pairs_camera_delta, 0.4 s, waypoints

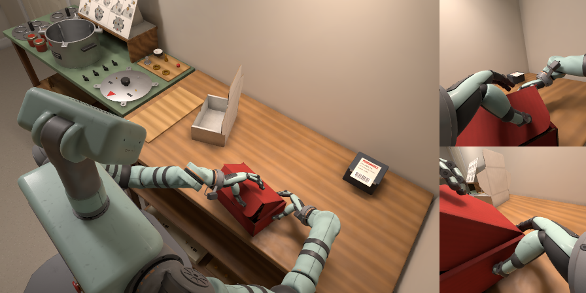R 192 205 1101, -77 29 57, 20 -74 65, 81, tips 13 -6 103, 17 88 105, 4 90 105. L 104 154 1011, 61 72 34, -73 67 -13, 65, tips 14 0 104, 18 -78 105, 3 -78 105. Base. Camera 1005, 4 -67 -75

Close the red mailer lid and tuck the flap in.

R: position x=+0 y=+0 z=+1 rotation rx=+0.0 ry=+0.0 rz=+0.1 thumb thumb_x=+2 thumb_y=+0 thumb_z=+0 index index_x=+0 index_y=+1 index_z=-1 middle middle_x=+0 middle_y=+0 middle_z=+0 | L: position x=+13 y=+6 z=+23 rotation rx=-4.2 ry=-3.9 rz=+3.4 grip=-2 thumb thumb_x=-2 thumb_y=-2 thumb_z=+0 index index_x=+0 index_y=-1 index_z=+0 middle middle_x=+0 middle_y=+0 middle_z=+0 | base forward=+0 left=+0 turn_left=+0.0
